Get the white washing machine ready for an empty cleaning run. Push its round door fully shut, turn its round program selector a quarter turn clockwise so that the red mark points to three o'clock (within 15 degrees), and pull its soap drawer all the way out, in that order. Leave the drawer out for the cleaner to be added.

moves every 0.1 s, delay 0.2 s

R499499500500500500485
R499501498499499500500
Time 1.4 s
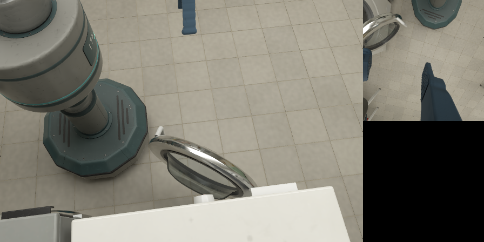C569 R495654388499600500486500599090e440511383

R499506496498499501470
R499514491495497503500
R499523485492495504485
R499533478489492506500
R499540473487491507485
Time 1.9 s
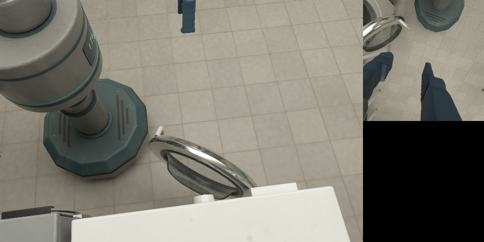C569 R495658386496600495483504598056e443513384

R499544470485490508500
R498545470485490508484
R499544470484489507500
R500544469484489507483
R499544469484489507500
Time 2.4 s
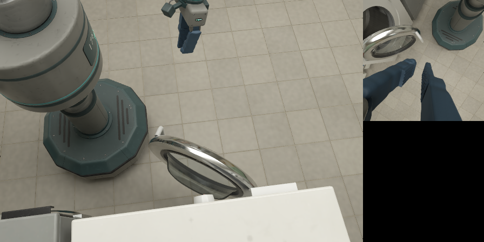C569 R495679372485595472466522591015e463528387

R500545469484490508500
R500545470484490508500
R500544470484489507500
R500544470484489507500
R501544470484489507500
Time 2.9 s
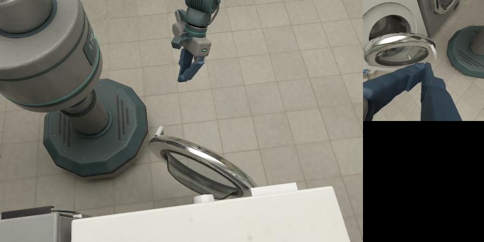C569 R495703356479581445446537575000e482555390

R501544470485489508500
R501543470485489508500
R500542469485489507500
R499539469486490506500
R495529469489492504500
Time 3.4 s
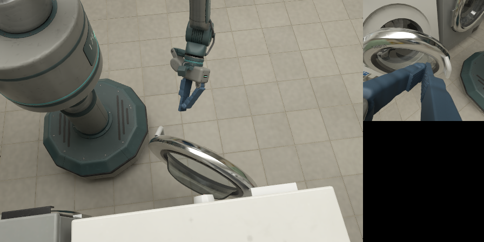C569 R495725341481560423427544552000e492588391

R491517471493495503500
R488507472497497501500
R486501472
R482499469
R480499465
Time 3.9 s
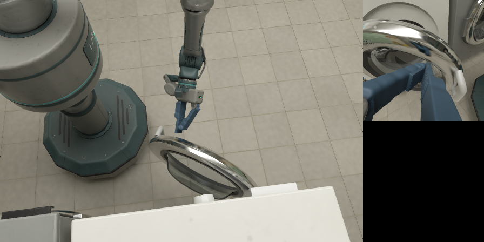C569 R491737326485548414420545539000e493610384

R479500462
R481500461
R482499460
R484499459
R486499459
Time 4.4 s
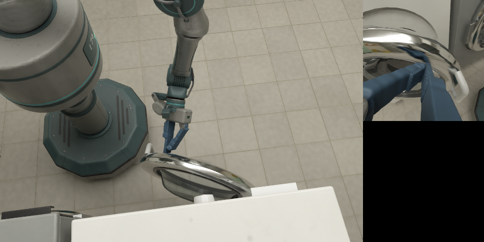C569 R481737308486549414420546539000e492610367

R489499459
R492498460
R494498462
R495498466
R496498470499500500500
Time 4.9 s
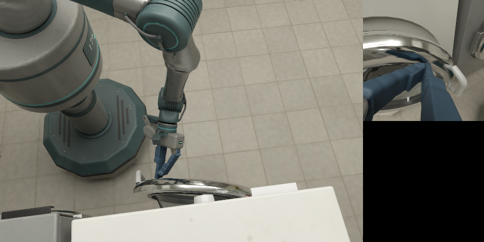C569 R476737287486549414420545539000e487610345

R498498476
R499498481
R499498487
R499498491
hold
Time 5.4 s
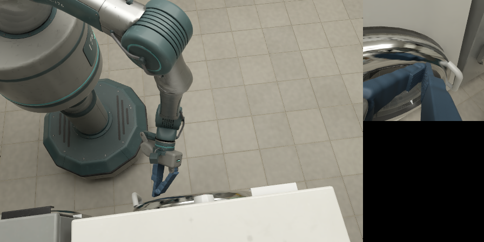C569 R474737274485548414420545539000e482610332

R499498499
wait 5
R499497501
hold
hold
hold
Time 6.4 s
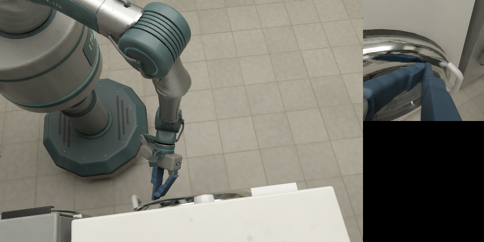C569 R474737272486548414420546539000e481610330

R499497504499499501500
R498494508498498502500
R498489513496497504500
R499484516494495506522
R503477518492493508500
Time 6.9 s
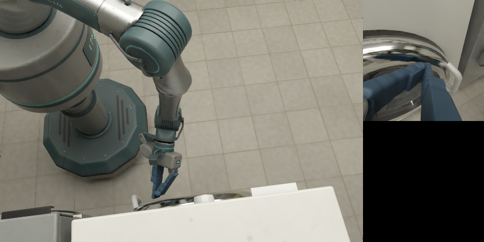C569 R474736273486547413419545537000e482609332

R507470515490492510540
R514463508489492511540
R518460501489492512540
R521457496489491512526
R522457494489491512500
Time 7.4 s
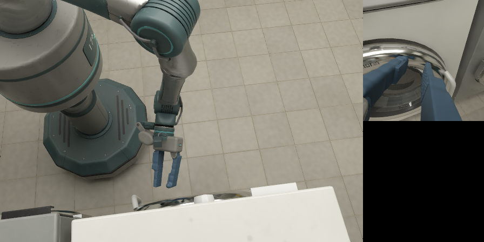C569 R477724280491533406409536521040e486607341

R524456494488491511500
R524456494488491511500
R523457494488491512500
R522459494489491511500
R519464495491492509500
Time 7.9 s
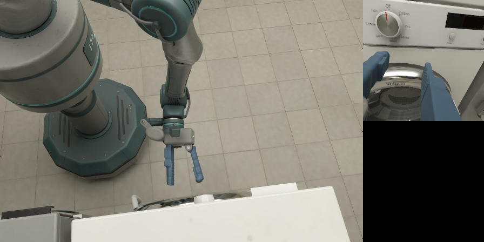C569 R489703278501514401402518501066e487597343

R516470496492494507500
R511479498494496505500
R506487499496497503500
R502493500
hold
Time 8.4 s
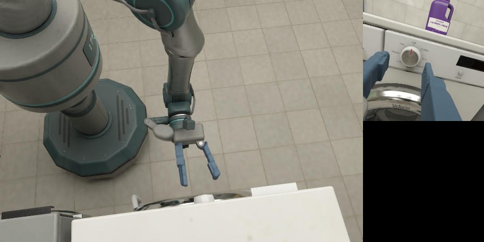C569 R498687275512501401401502488066e486590342

hold
hold
R500500496
R500501489
R501501480499500501500
R503500475
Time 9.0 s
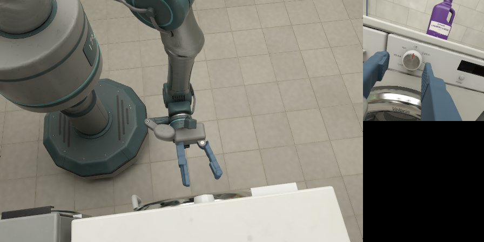C569 R499685274513500401401501487066e486590341

R505500479500500500500
R505499487
R503498496
hold
hold
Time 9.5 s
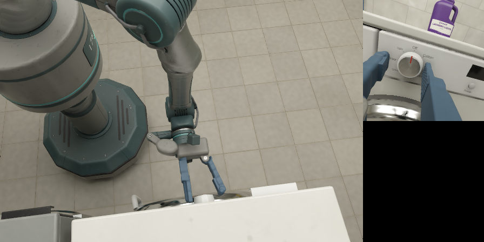C569 R501686264513500401401500487066e483591335

R499498500500500500472
hold
hold
hold
hold
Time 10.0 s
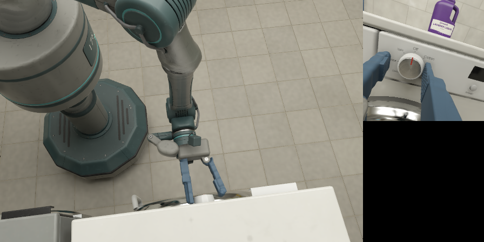C569 R502686264513500401401500487056e483591334

hold
R499500501500500495500
R499501501502500488500
R499503501503500482500
R500503501503500480500
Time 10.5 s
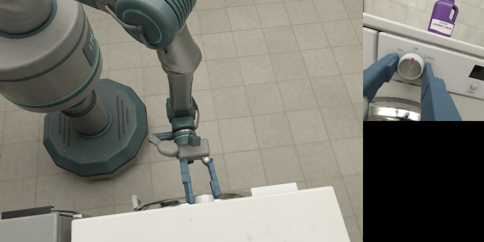C569 R502686264513500401401504487050e483591334

R500503501503500480500
R501503501503500481500
R501503501503500481500
R501503501503500480500
R502502501503500480500
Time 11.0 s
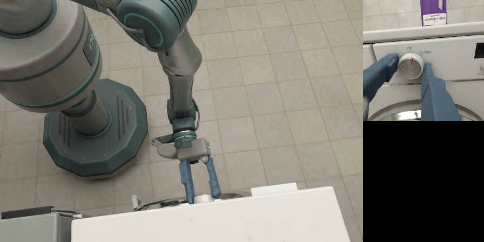C569 R502689264513500401408538488050e483593334

R502502501503500480500
R502502501503500480500
R503502501503499480500
R503501501503499481500
R503501501503499481500
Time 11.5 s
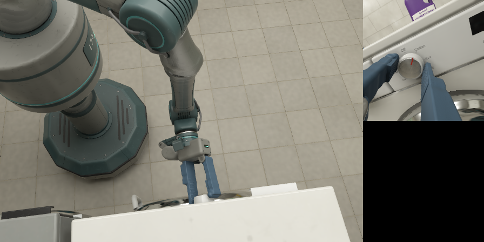C569 R503691264513500401428568491049e484595335

R503501501503500480500
R504500501503500480500
R504500501502500480500
R504500501502499480500
R504499501502499480500
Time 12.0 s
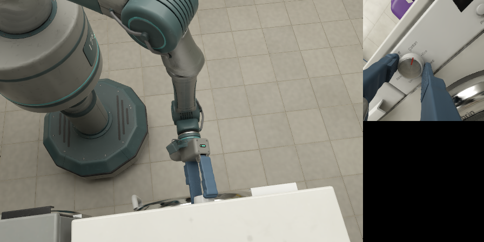C569 R505692264513500401455589494049e484597336

R504499501502499480500
R504499501502499480500
R504498501502500481500
R503498501502500485500
hold
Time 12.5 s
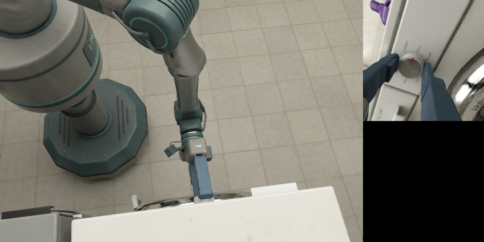C569 R507693265513500401490599499049e484598337

hold
hold
R500498501499499500511
hold
hold
hold
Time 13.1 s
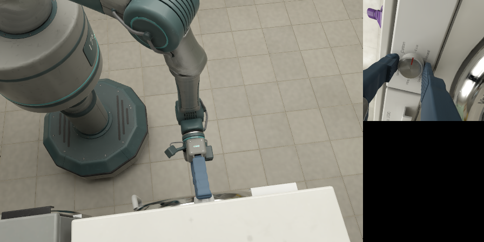C569 R508693265513500401500600500049e485598337

R499498500500500500500
hold
R499498503
R498500507
R501501515
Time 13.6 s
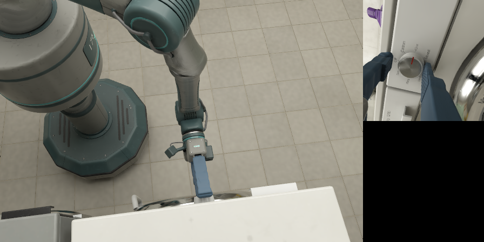C569 R508693265514500401500600500061e485598337

R506501525
R519501528
R534502523
R547502514500500500492
R552502508
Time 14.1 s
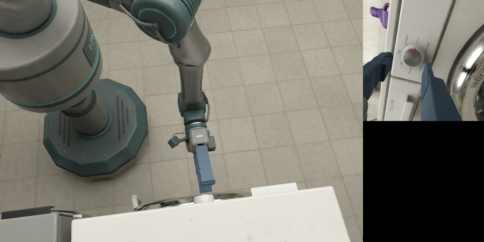C569 R511693273514500401499600500061e487599344

R554501506500500499484
R554502505
R550501505
R542501504
R532500504
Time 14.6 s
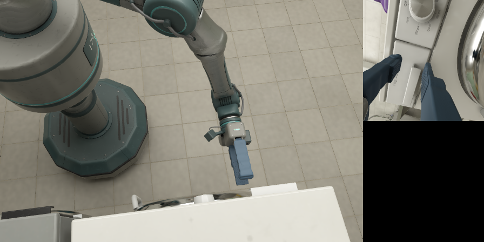C569 R538695277512499401500600499045e490609353

R521500503
R511499501
hold
hold
hold
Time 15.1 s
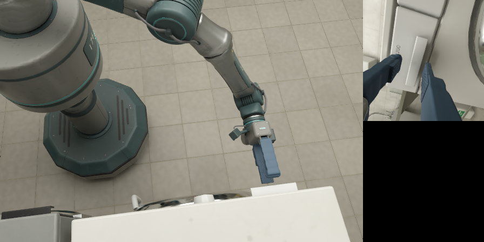C569 R553697279512500401500600500045e489619357

R499498497
R500498493
R501497487
R501496483
R501495485500499500500
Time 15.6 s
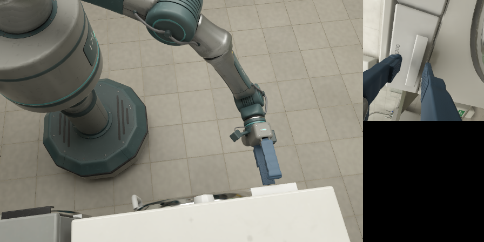C569 R553697277513500401500600500045e489620356

R500494492
R500495497
R499496499500500500500
hold
R499498501500500500467
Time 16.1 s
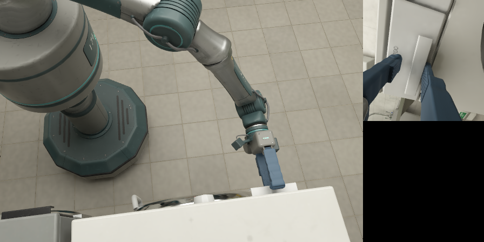C569 R554695271514500401500600500045e488619352

hold
hold
hold
hold
hold
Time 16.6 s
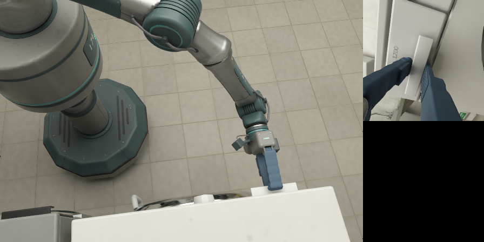C569 R554695271514500401500600500024e488619352

R499499502
R498499506
R497499513
R495499525
R493499537
R491500548
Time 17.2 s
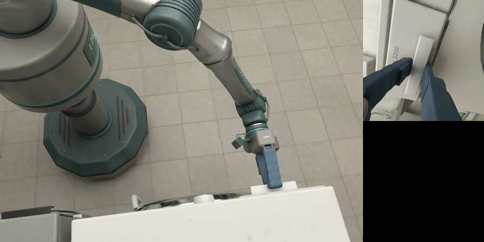C569 R554695273514500401499600500023e489619353

R490500555
R490500559
R489500558
R490500555
R490500550
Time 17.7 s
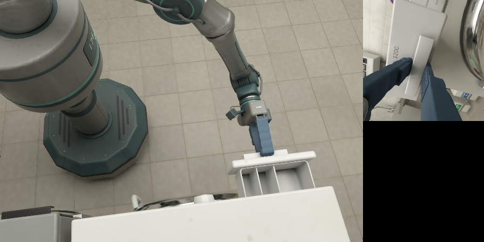C569 R551695296514500401499600500023e492613367

R492500539
R493500528
R495500518
R496500512
R496500506
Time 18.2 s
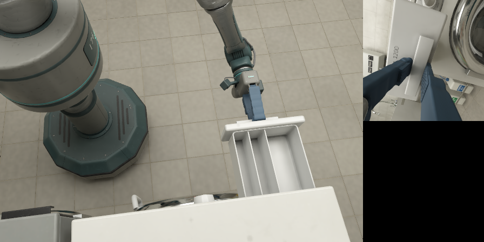C569 R548695318514500401499600499023e493610382

hold
hold
R499498501500500500500
hold
hold
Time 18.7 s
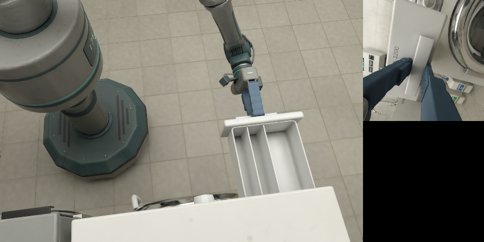C569 R547695320514500401499600499023e493610384

hold
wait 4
R499498500500500500513
hold
hold
hold
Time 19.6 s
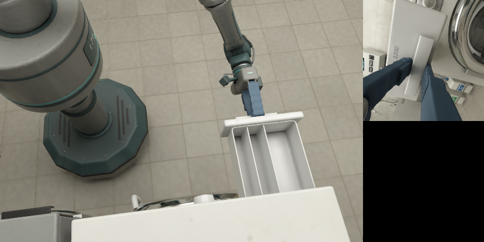C569 R547695320514499401499600499028e493611384

R499499502500500500519
R497501506500500499500
R496502512501500499500
R495501519
R495499526
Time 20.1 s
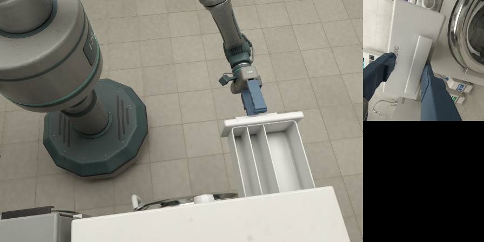C569 R547695322514499401499600499056e493611384

R494499533
R494499536
R494499534
R495499527
R496499518
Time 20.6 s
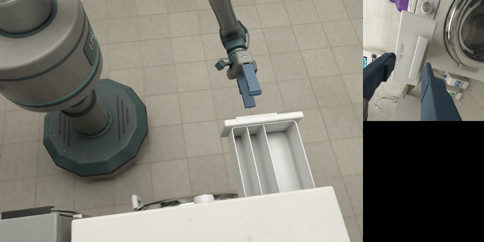C569 R545696337514500401500600500056e492610394

R497499511
hold
hold
hold
hold
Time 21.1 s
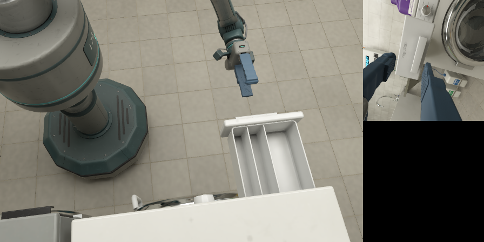C569 R544696344514500401499600500056e491611400

R499498500
hold
R499499499
hold
hold
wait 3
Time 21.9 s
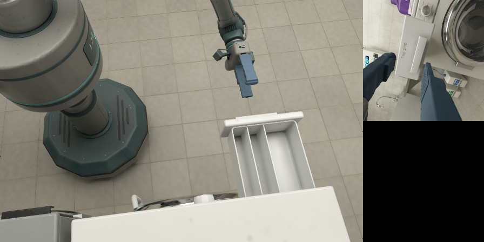C569 R544696344514500401499600500056e491611400

hold
hold
hold
hold
hold
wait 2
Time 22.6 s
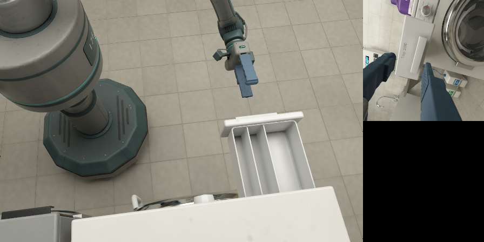C569 R544696344514500401499600500056e491611400

hold
hold
hold
hold
hold
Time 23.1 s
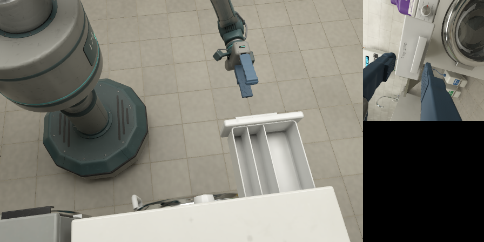C569 R544696344514500401499600500056e491611400

done
